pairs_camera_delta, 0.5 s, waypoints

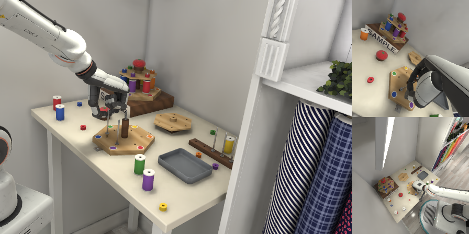R -225 2 1150, -4 91 42, 72 -27 64, 0, tips 25 55 155, 27 76 157, 10 63 93, -15 59 83, -31 58 75. Camera 587, 12 -91 -41

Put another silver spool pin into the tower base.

position x=-1 y=+7 z=+3 rotation rx=+0.1 ry=+0.0 rz=+0.0 grip=+1 thumb thumb_x=+1 thumb_y=+3 thumb_z=-1 index index_x=+1 index_y=-3 index_z=-2 middle middle_x=+0 middle_y=+0 middle_z=-1 ring ring_x=+0 ring_y=+1 ring_z=-1 little little_x=+1 little_y=+0 little_z=-1
